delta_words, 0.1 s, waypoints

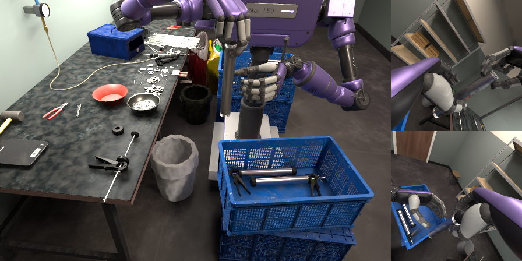R 142 417 1071, 0 100 0, 55 0 -84, 40, tips 26 49 217, 41 116 219, 11 115 219, -18 76 98, -39 73 89. L 208 556 1082, -99 0 -14, -14 0 99, 80, tips 26 -28 217, 37 -135 219, 7 -135 219, -22 -136 213, -48 -140 191. Camera 1635, 0 62 79, 100 0 0

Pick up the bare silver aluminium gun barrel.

R right 0 close 14t502526493i498487497m499487496r500501500l502499501 L right 0 tipright 1 close 1t500500500i500501500m500500500r500501500l500501500
